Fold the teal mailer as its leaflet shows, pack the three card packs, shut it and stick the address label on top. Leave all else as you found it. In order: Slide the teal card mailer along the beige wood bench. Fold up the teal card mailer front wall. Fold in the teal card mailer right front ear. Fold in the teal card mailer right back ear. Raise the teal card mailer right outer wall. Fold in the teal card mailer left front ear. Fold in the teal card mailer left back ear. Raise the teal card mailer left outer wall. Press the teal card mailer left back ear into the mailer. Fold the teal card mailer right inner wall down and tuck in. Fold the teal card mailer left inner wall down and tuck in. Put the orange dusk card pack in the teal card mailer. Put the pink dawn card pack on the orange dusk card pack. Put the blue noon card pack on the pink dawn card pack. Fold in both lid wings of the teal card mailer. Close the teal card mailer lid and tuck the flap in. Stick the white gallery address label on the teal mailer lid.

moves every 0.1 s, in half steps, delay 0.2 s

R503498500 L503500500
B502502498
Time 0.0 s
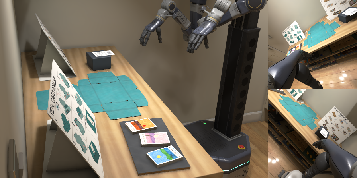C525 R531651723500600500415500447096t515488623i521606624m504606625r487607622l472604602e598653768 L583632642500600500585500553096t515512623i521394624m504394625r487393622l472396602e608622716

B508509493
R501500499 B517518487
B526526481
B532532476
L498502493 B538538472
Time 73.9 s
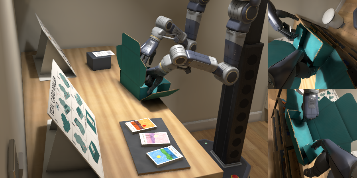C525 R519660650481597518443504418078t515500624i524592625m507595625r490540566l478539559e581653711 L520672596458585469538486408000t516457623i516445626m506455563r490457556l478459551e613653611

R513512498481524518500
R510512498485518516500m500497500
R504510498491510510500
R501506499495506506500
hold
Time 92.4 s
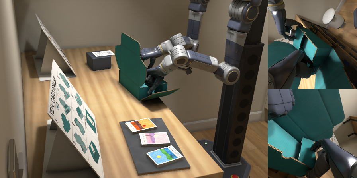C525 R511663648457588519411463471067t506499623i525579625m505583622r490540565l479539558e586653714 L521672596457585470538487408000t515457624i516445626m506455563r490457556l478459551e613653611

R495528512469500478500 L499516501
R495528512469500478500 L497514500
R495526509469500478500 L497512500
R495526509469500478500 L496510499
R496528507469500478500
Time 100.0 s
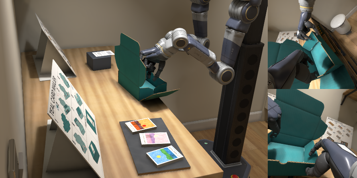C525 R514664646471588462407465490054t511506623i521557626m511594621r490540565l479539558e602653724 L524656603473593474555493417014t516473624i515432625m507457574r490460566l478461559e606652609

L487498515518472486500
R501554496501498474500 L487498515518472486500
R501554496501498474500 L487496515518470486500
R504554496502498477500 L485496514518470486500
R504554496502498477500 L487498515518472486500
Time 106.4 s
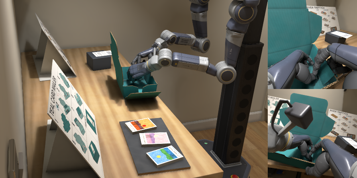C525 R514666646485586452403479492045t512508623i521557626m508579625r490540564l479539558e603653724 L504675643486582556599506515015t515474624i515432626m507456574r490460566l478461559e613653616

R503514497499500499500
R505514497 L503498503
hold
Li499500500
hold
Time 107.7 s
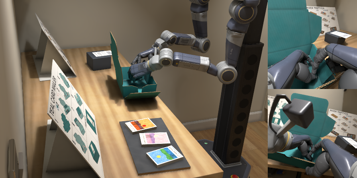C525 R514667646485586451403478492045t512508623i521557626m508579625r490541563l479539558e603653724 L505674644486582556599507516014t515473625i515432626m507456574r490460566l478461559e614653616

Rm497496500
Rm496494502 Li500501499
Rm496494502 Lt501501500
Rm498494502 Li501501499
Rm500493501
Rm500493501
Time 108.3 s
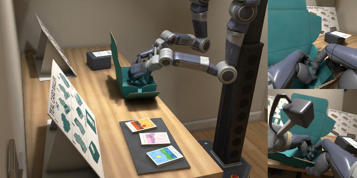C525 R514667646485586451403478492042t512508623i521556625m503573627r490541563l479539558e603653724 L505674644486582556599507515014t515473624i515433625m507456574r490460566l478461559e614653616

Rm500492500
Rm500490498
Rm501489497
Rm501489496
Rm501490496 Lt501501501
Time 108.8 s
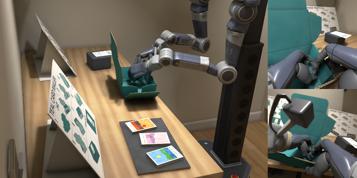C525 R514667646485586451403478492036t512508623i521556625m503561627r490541563l479539558e603653724 L505674644486582556599507515014t515474624i515433625m507456574r490460566l478461559e614653616

Rm500498499 Li499500501
Rm500503501
hold
R504516498504502498500m500503501 L500500500499508501500i500499500
R503518500511504499500 L500500497499518501500t502499500
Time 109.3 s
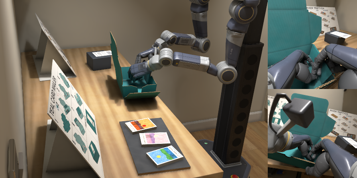C525 R514667646485586451403478492032t512508623i521556625m504554624r490541563l479539558e603653724 L505674644486582556599507515015t515475625i515433626m507456574r490460566l478461559e614653616

R503522500518504500500 L497500495500522500500
R503526500524506500500m500501501 L497498492500524500500t501499499
R503526500525506499500m499501501 L500474482497522500500t500499499
R503526500525506499500m499501501 L501448469492516500500t499500500
R504524501517504499500m498501501 L501444469485514502500t499500500
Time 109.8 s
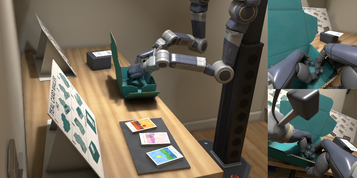C525 R514668647482593467403478492033t512508623i521557626m504555625r490541562l479539558e599653722 L505674643496582557600507497014t516474625i515433626m507456574r490460566l478461559e609653615

L500456479479518503500t499500500
L496462486476520503500
Rm499500499 L497462489478522504500
Rm500500499 L498464487479522503500
Rm500499498 L499464489477520501500
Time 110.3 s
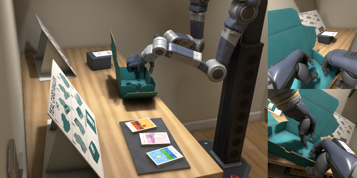C525 R514669647480595477403478491034t512508623i521557626m503556626r490541562l479539558e595654720 L505661636502591542597508479014t515474624i515433626m507456574r490460566l478461559e599650613

Rm501499499 L499464489476520503500
L498464490478520504500
Rm501500501 L498476493485514502500
Rm500501502
Rm499502503
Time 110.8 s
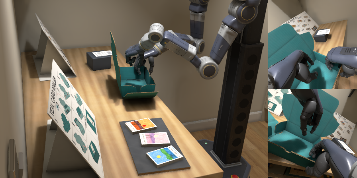C525 R514669647480595477403478491033t512508623i521557626m505555624r490541562l479539558e595654720 L504651632505598521591504459014t515474624i515433626m507456574r490460566l478461559e589646610

Rm498502502
Rm498501501
Rm498500499
Rm498499498
Rm499500498
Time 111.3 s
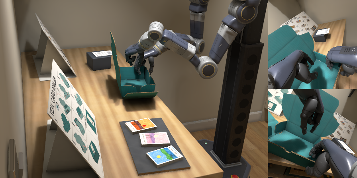C525 R514669647480595477403478491034t512508623i521557626m504557627r490541562l479539558e595654720 L504651632505598520591503458014t515474624i515433626m507456574r490460566l478461559e588645610

Rm500500498 Lt500501500i500498500m499500501
Rm501500498 Lt500509502i500489502m499500509
Rm502500499 Lt499523502i504475502m498487534
Rm502500501 Lt500531500i504469499m499459547
Rm501499502 Lt500529497i506476497m500445539
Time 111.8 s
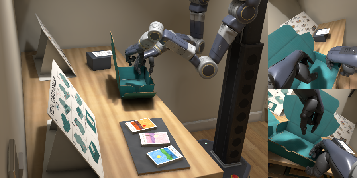C525 R514669647480595477403478491033t512508623i521557626m504555623r490541562l479539558e595654720 L504651632505598520591504458023t515479626i515425627m506457580r490460566l478461559e588645610

Rm500498502 Li506486497m502456516
Rm498498502 Lm502474502
Rm498500501 Lm501488499
Rm498501500
Rm498501499
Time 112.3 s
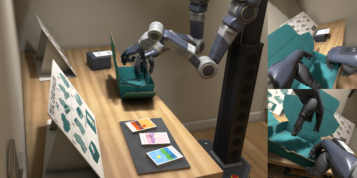C525 R514669647480595477403478491033t512508623i521557626m504555626r490541562l479539558e595654720 L504651632505598520591504458096t515512623i523396625m506397626r490460566l478461559e588645610

Rm498503499
Rm499504499
Rm500505499
Rm501505500
Rm502505502
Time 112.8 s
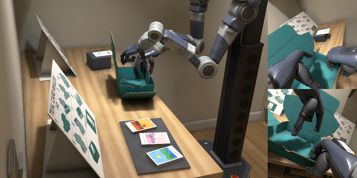C525 R514669647480595477403478491033t512508623i521557626m503555624r490541562l479539558e595654720 L504651632505598520591504458096t515512623i524396625m506394626r490460566l478461559e588645610

Rm502503503
Rm501498502
Rm500494500
Rm498493500
Rm498492498
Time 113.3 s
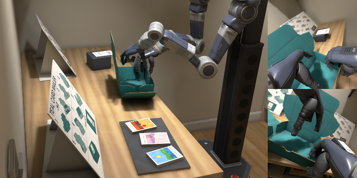C525 R514669647480595477403478491034t512508623i521557626m506558626r490541562l479539558e595654720 L504651632505598520591504458096t515512623i524396625m506394626r490460566l478461559e588645610

Rm499493497
R504520501m499497497
Rm499502499
Rm499506500
R504520501498502496500m500507500
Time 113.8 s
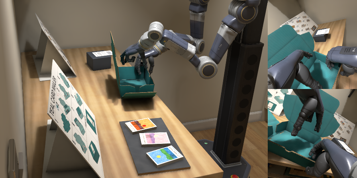C525 R514669647480595477403478491032t512508623i521557626m503552625r490541562l479539558e595654720 L504651632505598520591504458096t515512623i524396625m506394626r490460566l478461559e588645610

Rm501507500
Rm502508502
Rm501507504
Rm500501503
Rm499495501
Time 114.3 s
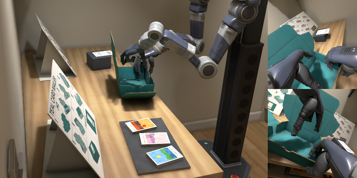C525 R514669647480595477403478492035t512508623i521557626m505558624r490541562l479539558e595654720 L504651632505598520591504458096t515512623i524396625m506394626r490460566l478461559e588645610

Rm498493500
Rm498492499
hold
hold
Rm500495498
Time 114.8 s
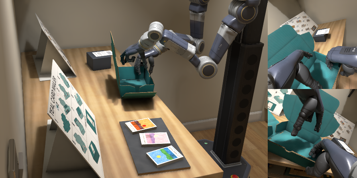C525 R514669647480595477403478492034t512508623i521557626m503557628r490541562l479539558e595654720 L504651632505598520591504458096t515512623i524396625m506394626r490460566l478461559e588645610

hold
hold
hold
Rm500496499
Rm500497499
Rm500496498
hold
hold
hold
Rm500497499
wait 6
L495500512495514503500t500496501i500502501m500502500
L488500522492528506500t500490502i500505501m500505500
L486500525489532506500t500491501
L487502526489530506500t500494500i500504500m500504500
